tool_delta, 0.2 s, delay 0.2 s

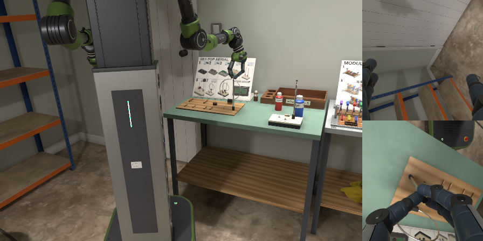R 290 404 1646, -24 96 -11, -97 -25 -2, 0, tips 0 -7 144, 12 1 144, -12 10 147. L -451 286 1576, 1 50 87, 0 87 -50, 126, tips 0 75 145, 12 -74 147, -12 -74 147. Base. Camera 1367, -2 37 93, 100 6 0

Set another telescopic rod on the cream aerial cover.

R503501484500500500501t500509496i500496498m500488496 L500500500500500500500t500500500i500500500m500500500 B500500500
